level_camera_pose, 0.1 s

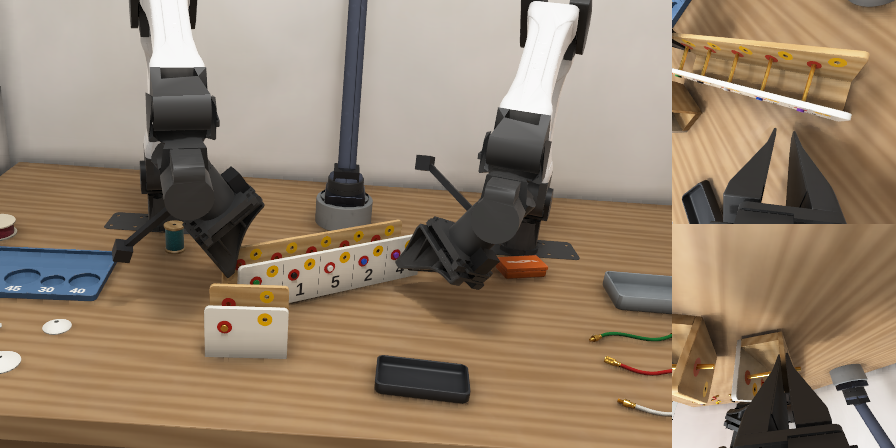R -124 463 867, 48 83 29, -51 -1 86, 6. L 132 456 907, -55 82 13, 73 40 55, 20. Camera 509, 3 41 91, 100 -6 0
R469616467548583529449499586006 L533614477445582513573540555020

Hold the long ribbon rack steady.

R473616466547582532445499583000
